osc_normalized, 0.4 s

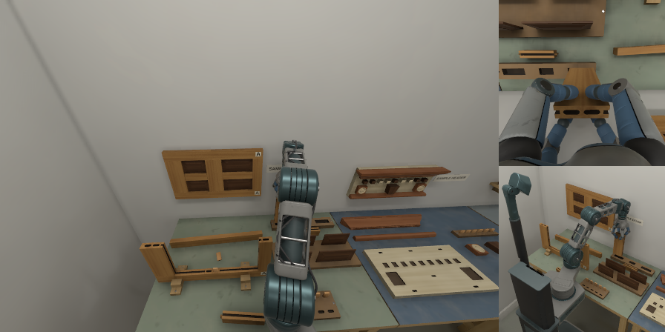R 646 -50 224, -1 0 -100, 71 70 0, 28, tips 0 -21 155, 21 0 156, 0 26 156, -27 0 156. Base. Camera 31 157 785, 85 -5 -52, -5 -100 0

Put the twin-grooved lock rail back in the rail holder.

[0.035, -0.049, -0.065, 0.000, 0.000, 0.000, 0.83, 0.000, 0.000, 0.000, 0.000, 0.000, 0.000, 0.000, 0.000, 0.000, 0.000, 0.000, 0.000, 0.000, 0.000, 0.000]
